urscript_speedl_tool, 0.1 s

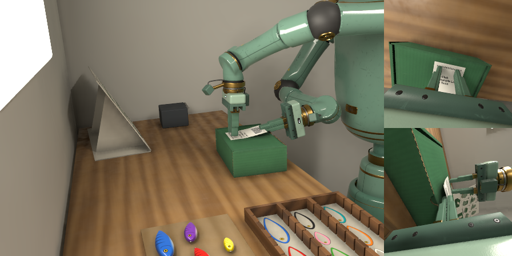R 197 375 1214, -97 18 -14, -18 -98 -3, 0. L 100 369 1199, -5 100 -2, -15 1 99, 30. Base. Camera 466, -2 28 96, 100 7 0

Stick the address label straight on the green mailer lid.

speedl(in_tool([0.000, 0.000, 0.000, 0.00, 0.00, 0.00]), a=5) # right
rq_move(255) # right
speedl(in_tool([-0.003, 0.004, 0.034, 0.00, 0.00, 0.00]), a=5) # left
rq_move(186) # left
set_base([0.000, 0.000, 0.00])
